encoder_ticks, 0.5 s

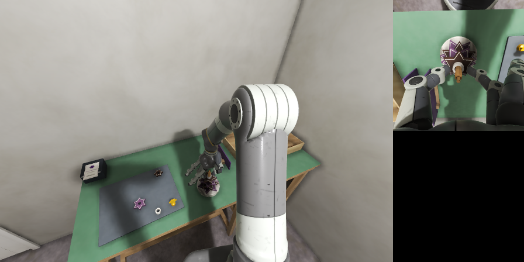R joints 5 25 6 119 -15 43 -107, 524 -1 127, 0 0 -100, -17 99 0, 37, tips 0 -31 176, 30 117 163, 0 29 178, -30 119 162. Torso joints 773. Base. Camera 25 144 853, 77 -11 -63, -15 -99 0
2105,2327,2113,3398,1875,2538,825,37,0,-31,176,30,117,163,0,29,178,-30,119,162,773,0,0,2048

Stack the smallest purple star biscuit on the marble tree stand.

2087,2230,2133,3371,1845,2686,808,31,0,-27,175,30,123,159,0,24,177,-30,123,158,773,0,0,2048
